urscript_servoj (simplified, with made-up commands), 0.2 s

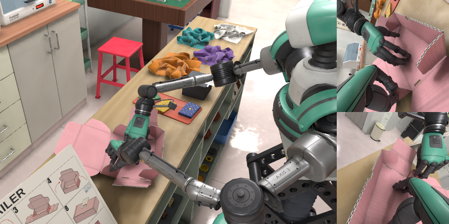R joints 58 21 -55 69 79 -66 -50, 557 -20 13, 1 3 -100, 17 99 3, 96, tips 15 -15 122, 22 103 125, 6 110 123, -13 107 122, -28 103 103. L joints 71 40 -76 81 84 -39 -64, 628 110 52, 51 5 -86, -8 100 1, 0, tips 14 -39 123, 24 -50 126, 7 -51 124, -10 -41 57, -22 -41 52. Torso joints 250. Base. Camera 410 885 873, 5 -80 -59, -99 -10 5
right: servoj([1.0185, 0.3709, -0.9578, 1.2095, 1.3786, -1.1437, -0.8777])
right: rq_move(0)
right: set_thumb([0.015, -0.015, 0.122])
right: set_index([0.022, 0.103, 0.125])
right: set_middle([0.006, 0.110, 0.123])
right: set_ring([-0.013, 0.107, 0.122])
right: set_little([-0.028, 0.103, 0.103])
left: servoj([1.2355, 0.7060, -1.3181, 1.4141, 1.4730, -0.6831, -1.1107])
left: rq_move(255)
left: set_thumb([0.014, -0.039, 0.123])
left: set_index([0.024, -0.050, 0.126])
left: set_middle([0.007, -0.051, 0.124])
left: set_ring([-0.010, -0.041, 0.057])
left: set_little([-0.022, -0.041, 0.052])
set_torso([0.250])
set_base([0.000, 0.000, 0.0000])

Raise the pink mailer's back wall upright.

right: servoj([1.0089, 0.3544, -0.9698, 1.1592, 1.3714, -1.1348, -0.8985])
right: rq_move(13)
right: set_thumb([0.015, -0.010, 0.124])
right: set_index([0.021, 0.105, 0.124])
right: set_middle([0.004, 0.107, 0.125])
right: set_little([-0.028, 0.104, 0.102])
left: servoj([1.2066, 0.7626, -1.3380, 1.5213, 1.3609, -0.6030, -1.0420])
left: set_thumb([0.019, -0.068, 0.108])
left: set_index([0.018, -0.032, 0.117])
left: set_middle([0.005, -0.038, 0.116])
left: set_ring([-0.011, -0.042, 0.056])
left: set_little([-0.021, -0.041, 0.052])
set_torso([0.249])
set_base([0.000, 0.000, -0.0001])
